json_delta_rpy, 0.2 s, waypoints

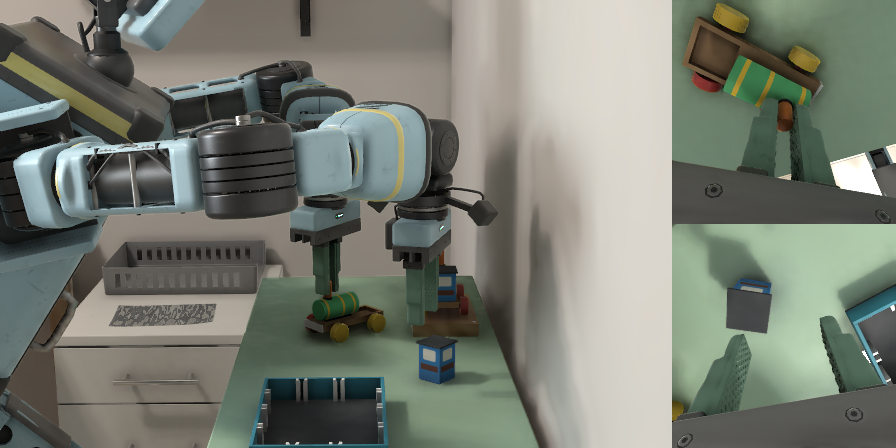R 546 -257 104, 0 0 -100, -43 -90 0, 54. L 444 -34 79, 0 1 -100, -67 -74 -1, 11. Base. Camera 306 -1586 509, 10 97 -21, 99 -10 -2

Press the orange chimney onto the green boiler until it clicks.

{"right": {"position": {"x": 0.3, "y": -0.1, "z": -0.3}}, "left": {"position": {"x": -0.1, "y": -0.1, "z": -10.0}, "rotation": {"roll": 0.3, "pitch": 0.1, "yaw": 0.0}, "grip": 0.07}}
